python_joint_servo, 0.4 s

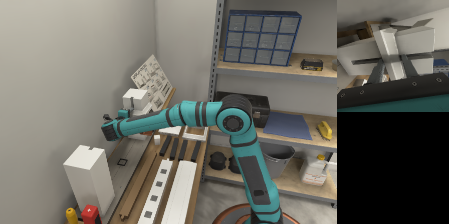R joints -43 18 96 -79 83 -157, 761 357 959, 69 -69 -22, 15 -15 98, 44. Base. Camera -238 686 1637, 73 -41 -54, -50 -87 -1
arm.servo_j([-0.752, 0.308, 1.681, -1.386, 1.445, -2.734])
arm.gripper.move(0.044)
base.move(0.000, 0.000, 0.000)

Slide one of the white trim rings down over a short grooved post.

arm.servo_j([-0.752, 0.379, 1.781, -1.406, 1.415, -2.566])
